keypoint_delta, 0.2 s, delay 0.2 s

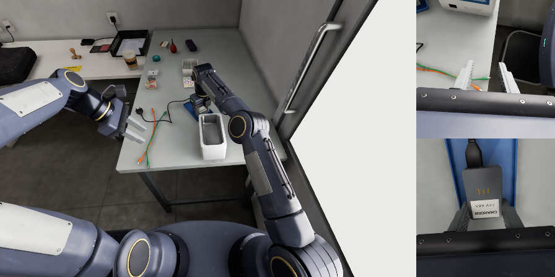R -28 593 628, -4 99 10, 83 -2 56, 49. L -220 436 353, 51 85 7, 14 0 -99, 40. Camera 1423, 0 79 61, 100 0 0

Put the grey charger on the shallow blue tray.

R500509501508499505492499494 L500500500500500500500500500
